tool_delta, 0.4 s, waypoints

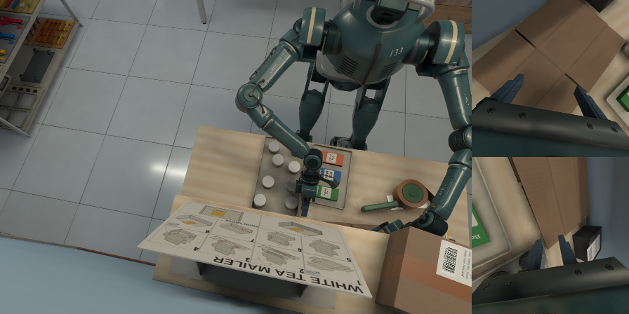R 172 1155 233, -10 72 -68, -12 -69 -71, 32. L 411 1145 93, -52 82 -26, -44 1 90, 100. Base. Camera 1228, -6 93 36, 100 7 0

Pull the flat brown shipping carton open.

R511499501498502495500 L503492506503501494500 B500500500
